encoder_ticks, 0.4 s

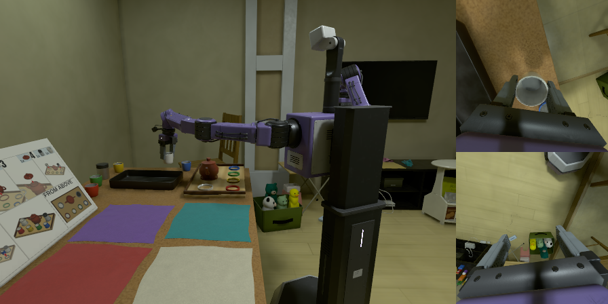R joints 151 0 -45 79 49 -96 -15, 475 -492 258, 0 0 -100, 0 100 0, 94. L joints 96 64 89 50 -60 -106 -123, 563 617 86, 11 8 -99, 60 -80 0, 57. Torso joints 676. Base. Camera -814 782 410, 91 -34 -22, -35 -94 -1
3770,2045,1541,2949,2609,952,1877,94,3139,2775,3055,2622,1364,843,650,57,676,0,0,2048

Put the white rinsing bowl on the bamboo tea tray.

3772,2046,1541,2943,2611,943,1882,94,3219,2970,3049,2886,1400,725,873,53,672,0,0,2048
